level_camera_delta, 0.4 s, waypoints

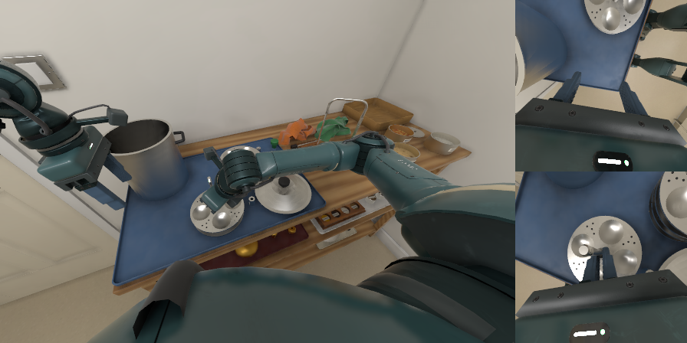R -117 399 289, -42 86 30, 58 0 82, 7. L -289 282 232, 13 99 4, 35 -1 -94, 70. Base. Camera 480, 0 70 71, 100 0 0

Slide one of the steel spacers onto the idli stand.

R500521500501500500530 L500500500 B500500500
